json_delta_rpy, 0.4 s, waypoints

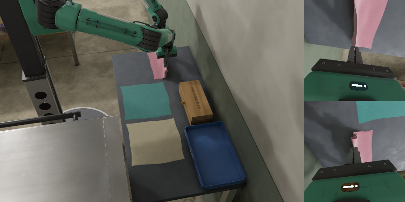R 623 -107 930, 0 0 -100, -100 7 0, 2. L 637 80 932, 1 1 -100, -100 9 -1, 2. Base. Camera 217 -1376 2126, 16 64 -75, 97 -25 0

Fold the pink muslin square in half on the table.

{"right": {"position": {"x": 28.7, "y": -3.6, "z": -27.7}, "rotation": {"roll": 0.1, "pitch": -0.2, "yaw": 0.0}, "grip": 0.05}, "left": {"position": {"x": 31.1, "y": -2.2, "z": -26.5}, "rotation": {"roll": -0.1, "pitch": -0.2, "yaw": 0.0}, "grip": 0.00}}
